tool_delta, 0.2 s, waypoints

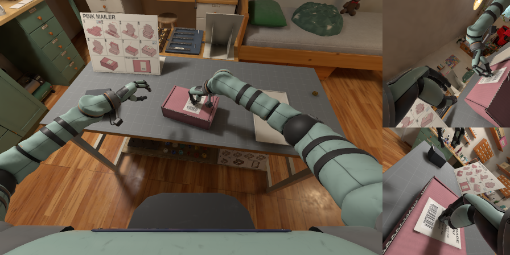R 15 539 484, -5 100 4, -81 -7 58, 0, tips 10 40 102, 18 38 104, 3 43 105. L -180 449 454, 51 70 50, -50 71 -49, 22, tips 13 -22 104, 17 -56 105, 3 -57 106. Base. Head 0 55. Camera 625, 0 84 54, 100 0 0

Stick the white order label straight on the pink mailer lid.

R500501504500500500500t503503499i499498499m500497499 L501500500499501499499t500500500i500500500m500501500
